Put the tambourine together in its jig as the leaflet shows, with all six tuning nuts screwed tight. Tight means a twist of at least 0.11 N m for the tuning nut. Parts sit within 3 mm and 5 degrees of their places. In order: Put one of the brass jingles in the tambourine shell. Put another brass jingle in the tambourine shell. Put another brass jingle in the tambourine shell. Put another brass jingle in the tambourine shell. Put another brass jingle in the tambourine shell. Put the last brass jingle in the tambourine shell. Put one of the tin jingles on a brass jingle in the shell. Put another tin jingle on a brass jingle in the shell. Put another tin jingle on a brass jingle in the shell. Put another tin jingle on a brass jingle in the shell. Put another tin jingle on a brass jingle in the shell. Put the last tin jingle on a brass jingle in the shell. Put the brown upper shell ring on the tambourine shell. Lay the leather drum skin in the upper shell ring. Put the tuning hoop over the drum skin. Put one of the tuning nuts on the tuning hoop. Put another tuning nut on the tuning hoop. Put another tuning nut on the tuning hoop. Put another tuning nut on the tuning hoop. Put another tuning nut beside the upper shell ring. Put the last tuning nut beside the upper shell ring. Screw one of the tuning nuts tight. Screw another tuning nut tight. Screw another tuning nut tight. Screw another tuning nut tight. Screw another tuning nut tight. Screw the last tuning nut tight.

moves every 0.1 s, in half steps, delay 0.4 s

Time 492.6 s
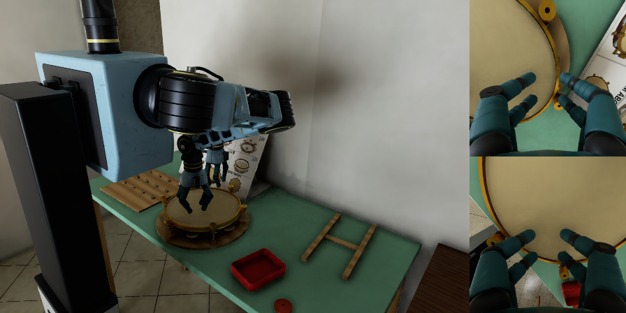C522 R467637472500600500590500544032t518476631i519524631m481523631r481477631e523548433 L484637519500600500526501596031t519524631i519476631m481477631r481524631e410564520

R454500481500340500500 L540504509502392499500
R461500484500358500500 L530512505502430499500
R469504487500394500500 L517522503
R477510489500432500500 L508528498
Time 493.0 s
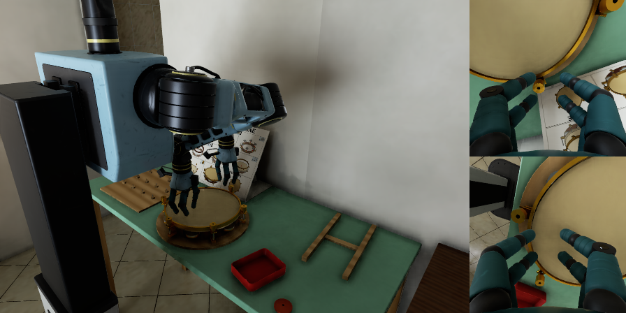C522 R458637470500600500527500596032t518476631i519524631m481523631r481477631e517545438 L493637522500600500448500585031t519524631i519476631m481477631r481524631e419566515

R486522494 L502532499
R493530495e496532496 L499526498
R498532496e500540491
R500528496e504538489
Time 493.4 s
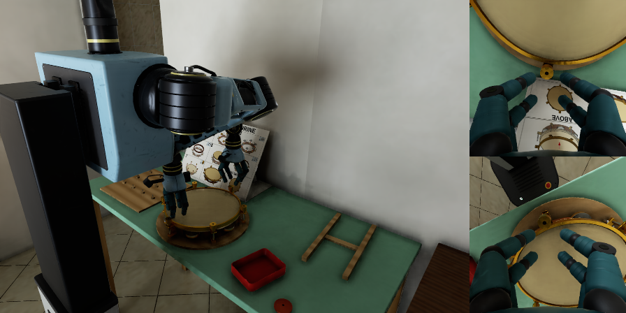C522 R452637467500600500452500588032t518476631i519524631m481523631r481477631e512542442 L499638523500600500414500551031t519524631i519476631m481477631r481524631e425567511

Re503526492
hold
hold
R499500498
